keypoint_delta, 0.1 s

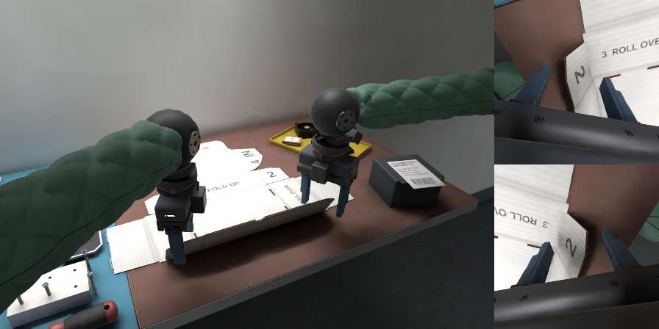R 160 451 607, 0 100 0, 82 0 -57, 70. L -116 439 479, 0 100 3, 4 -3 100, 70. Base. Camera 1317, 0 50 86, 100 0 0

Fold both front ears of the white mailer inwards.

R501501500500501499500500499 L495513502504503493497498493 B500500500
